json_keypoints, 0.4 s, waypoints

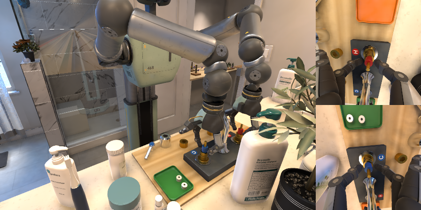R 559 -91 97, -6 1 -100, -100 0 6, 29, tips 0 -24 145, 23 101 131, 0 22 147, -23 103 129. L 560 107 97, -7 1 -100, 100 -1 -7, 29, tips 0 24 145, 23 -99 132, 0 -22 147, -23 -102 129. Base. Camera 863 -468 467, -77 48 -41, 53 85 -1
{"right": {"points": [565.7, -91.5, 216.7, 583.2, -91.0, 95.6, 534.6, -90.9, 98.3], "thumb": [0.0, -24.3, 144.7], "index": [23.0, 101.0, 130.7], "middle": [0.0, 22.1, 146.6], "ring": [-23.0, 102.8, 128.9]}, "left": {"points": [568.1, 106.0, 216.5, 584.1, 106.7, 95.1, 535.3, 107.1, 98.5], "thumb": [0.0, 24.1, 144.8], "index": [23.0, -98.9, 132.5], "middle": [0.0, -22.4, 146.6], "ring": [-23.0, -102.5, 129.0]}, "base": [0.0, 0.0, 0.000]}

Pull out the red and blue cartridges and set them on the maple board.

{"right": {"points": [566.3, -89.5, 215.8, 577.7, -88.9, 95.0, 541.1, -88.8, 97.1], "thumb": [0.0, -18.4, 144.7], "index": [23.0, 103.0, 129.4], "middle": [0.0, 14.9, 146.6], "ring": [-23.0, 103.1, 129.3]}, "left": {"points": [568.7, 106.2, 216.1, 578.1, 107.0, 95.1, 542.4, 107.2, 97.7], "thumb": [0.0, 17.1, 144.8], "index": [23.0, -102.5, 128.9], "middle": [0.0, -15.2, 146.7], "ring": [-23.0, -102.8, 128.6]}, "base": [0.0, 0.1, 0.000]}
